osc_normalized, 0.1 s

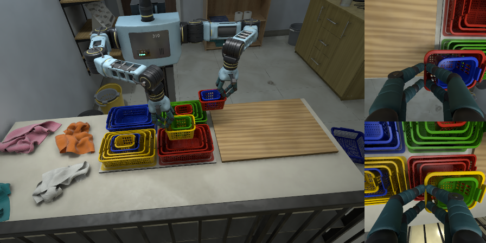R 544 55 183, 1 11 -99, 3 99 11, 0, tips 19 -6 130, 19 8 130, -19 8 130, -19 -6 130. L 380 343 186, 0 -7 -100, -1 -100 7, 0, tips 19 6 130, 19 -7 131, -19 -8 130, -19 6 130. Base. Camera 1191 114 806, -72 2 -70, 7 100 -5

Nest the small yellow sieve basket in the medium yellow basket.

[-0.001, -0.136, 0.001, -0.001, -0.002, 0.006, 1.00, 0.000, 0.000, 0.000, 0.000, 0.000, 0.000, 0.000, 0.000, 0.000, 0.000, 0.000, 0.000, 0.097, -0.094, 0.000, 0.000, 0.000, 0.000, 0.99, 0.000, 0.000, 0.000, 0.000, 0.000, 0.000, 0.000, 0.000, 0.000, 0.000, 0.000, 0.000, 0.000, 0.000, 0.000]
